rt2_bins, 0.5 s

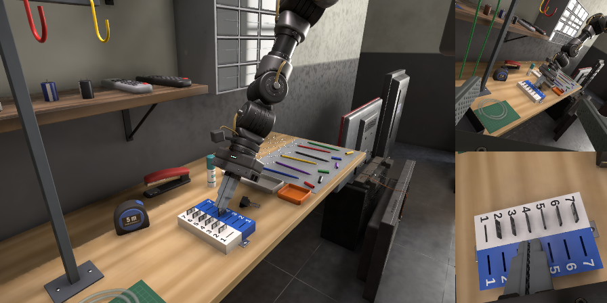R 339 -431 56, 41 41 -81, 71 -71 0, 1. L 551 111 323, -13 -99 -10, -97 10 23, 110. Camera 360 99 395, -6 -93 -37, -100 7 -1

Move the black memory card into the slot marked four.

0 128 127 120 131 124 128 254 128 128 128 128 128 128 0
